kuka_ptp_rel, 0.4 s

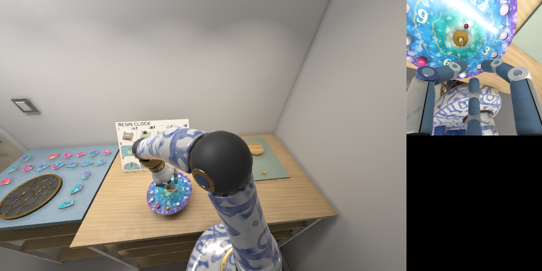R joints -45 19 1 106 -11 65 138, 365 246 138, 1 -24 -97, 4 -97 24, 25, tips 0 -21 147, 18 10 147, -18 10 147. Torso joints 529. Base. Camera 25 143 704, 77 -8 -64, -10 -99 0

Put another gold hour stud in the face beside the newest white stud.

PTP_REL {A1 9.68, A2 -6.62, A3 -4.38, A4 10.77, A5 0.20, A6 -8.09, A7 -14.05}
GRIP(25.5)
